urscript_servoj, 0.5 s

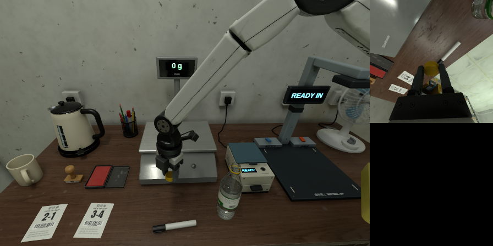R joints -20 53 91 0 36 -74, 578 168 150, 0 0 -100, -100 -7 0, 30. Camera 311 414 551, 56 -65 -52, -75 -67 2
servoj([-0.3451, 0.9224, 1.5829, 0.0010, 0.6325, -1.2937])
rq_move(141)

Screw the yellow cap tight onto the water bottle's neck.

servoj([-0.3083, 0.5466, 1.8882, -0.0035, 0.7060, -2.2576])
rq_move(255)
